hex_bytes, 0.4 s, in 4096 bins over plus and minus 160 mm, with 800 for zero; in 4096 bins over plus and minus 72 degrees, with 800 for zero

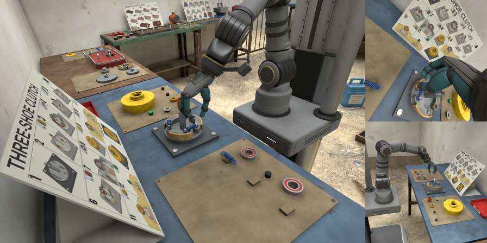R 14 292 482, 3 100 2, -95 3 -32, 16, tips 12 25 104, 20 54 105, 5 54 105. Base. Camera 405, -4 54 84, 100 8 0

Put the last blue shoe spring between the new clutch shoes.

AEE6509A27D3805722CC7800800800800800800800800800800800800
